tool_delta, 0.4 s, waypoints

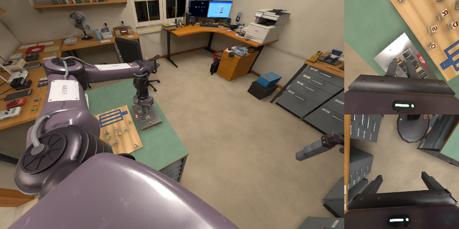R 370 283 69, 0 100 0, -82 0 58, 110. L -177 572 492, -5 98 -17, -96 0 27, 26. Base. Head 35 50. Camera 663, 0 77 64, 100 0 0

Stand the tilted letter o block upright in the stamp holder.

R500499501500500500500 L508510502476524577500 B500500500 E500500
